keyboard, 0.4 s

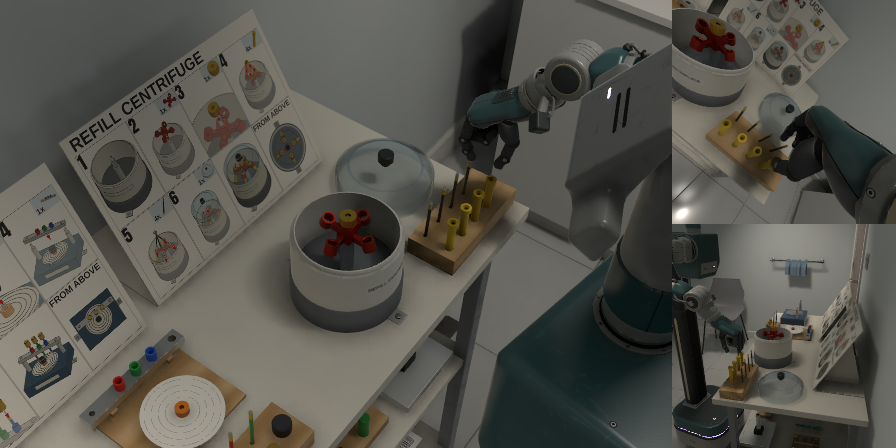R 246 1009 1072, 1 100 -1, -90 1 43, 16, tips 15 25 124, 15 69 125, 6 43 74, -10 40 66, -22 39 59. Base. Camera 1169, 1 74 68, 100 -1 0

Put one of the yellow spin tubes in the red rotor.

> d16 f22 w12 q6
